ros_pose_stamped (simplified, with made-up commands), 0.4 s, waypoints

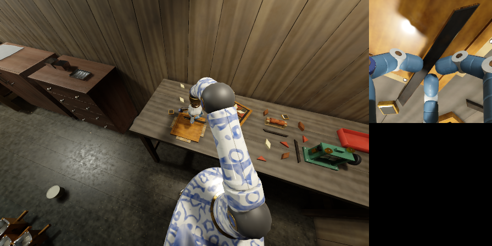R 516 289 858, 0 -1 -100, 100 2 0, 15, tips 0 -18 133, 12 8 132, -12 8 132. Base. Camera 7 175 1583, 52 19 -83, 34 -94 0
pose: {position: {x: 0.5164, y: 0.2893, z: 0.8576}, orientation: {x: 0.699, y: 0.715, z: -0.003, w: 0.004}}
gripper: {position: 0.0153}
thumb: {thumb_x: 0.0000, thumb_y: -0.0182, thumb_z: 0.1326}
index: {index_x: 0.0120, index_y: 0.0080, index_z: 0.1317}
middle: {middle_x: -0.0120, middle_y: 0.0079, middle_z: 0.1315}
base: {forward: 0.0000, left: 0.0000, turn_left: 0.000}

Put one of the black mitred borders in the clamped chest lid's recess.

pose: {position: {x: 0.5306, y: 0.3198, z: 0.8379}, orientation: {x: 0.699, y: 0.715, z: 0.002, w: 0.004}}
gripper: {position: 0.0119}
thumb: {thumb_x: 0.0000, thumb_y: -0.0160, thumb_z: 0.1314}
index: {index_x: 0.0119, index_y: 0.0060, index_z: 0.1317}
middle: {middle_x: -0.0120, middle_y: 0.0059, middle_z: 0.1315}
base: {forward: -0.0001, left: 0.0000, turn_left: 0.000}
